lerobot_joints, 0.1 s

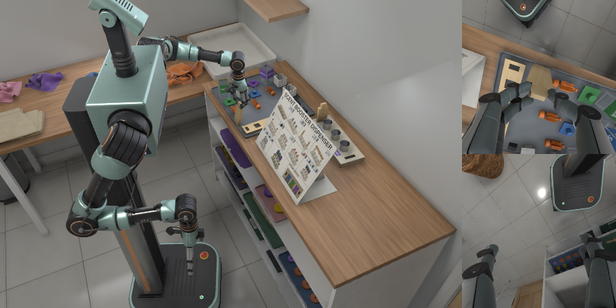R joints -40 8 135 0 -95 -80, 206 -279 91, 0 -11 -99, 9 99 -11, 126, tips 0 -75 146, 12 74 147, -12 74 147. L joints -14 63 95 62 -78 -45, 372 526 129, 0 0 -100, -65 76 0, 22, tips 0 21 146, 12 -20 147, -12 -16 146. Torso joints 881. Base. Camera 409 -1009 1315, -5 71 -71, 100 1 -6
{"right_j1.pos": -40.2, "right_j2.pos": 8.0, "right_j3.pos": 135.1, "right_j4.pos": -0.3, "right_j5.pos": -94.9, "right_j6.pos": -79.9, "right_grip.pos": 100, "right_thumb_x.pos": 0.0, "right_thumb_y.pos": -74.9, "right_thumb_z.pos": 145.6, "right_index_x.pos": 11.5, "right_index_y.pos": 73.7, "right_index_z.pos": 146.7, "right_middle_x.pos": -11.5, "right_middle_y.pos": 73.7, "right_middle_z.pos": 146.7, "left_j1.pos": -13.9, "left_j2.pos": 62.9, "left_j3.pos": 95.1, "left_j4.pos": 61.9, "left_j5.pos": -78.4, "left_j6.pos": -44.7, "left_grip.pos": 17, "left_thumb_x.pos": 0.0, "left_thumb_y.pos": 21.0, "left_thumb_z.pos": 145.8, "left_index_x.pos": 11.5, "left_index_y.pos": -19.6, "left_index_z.pos": 146.6, "left_middle_x.pos": -11.5, "left_middle_y.pos": -15.8, "left_middle_z.pos": 145.6, "t1.pos": 880.9, "forward.pos": 0.0, "left.pos": 0.0, "turn_left.pos": 0.0}

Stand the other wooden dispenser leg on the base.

{"right_j1.pos": -40.2, "right_j2.pos": 7.9, "right_j3.pos": 135.1, "right_j4.pos": -0.4, "right_j5.pos": -94.9, "right_j6.pos": -79.9, "right_grip.pos": 100, "right_thumb_x.pos": 0.0, "right_thumb_y.pos": -74.9, "right_thumb_z.pos": 145.6, "right_index_x.pos": 11.5, "right_index_y.pos": 73.6, "right_index_z.pos": 146.8, "right_middle_x.pos": -11.5, "right_middle_y.pos": 73.6, "right_middle_z.pos": 146.8, "left_j1.pos": -17.6, "left_j2.pos": 65.9, "left_j3.pos": 97.2, "left_j4.pos": 64.0, "left_j5.pos": -75.4, "left_j6.pos": -42.6, "left_grip.pos": 14, "left_thumb_x.pos": 0.0, "left_thumb_y.pos": 18.5, "left_thumb_z.pos": 144.5, "left_index_x.pos": 11.5, "left_index_y.pos": -16.2, "left_index_z.pos": 146.0, "left_middle_x.pos": -11.5, "left_middle_y.pos": -16.0, "left_middle_z.pos": 145.5, "t1.pos": 880.9, "forward.pos": 0.1, "left.pos": 0.0, "turn_left.pos": 0.0}
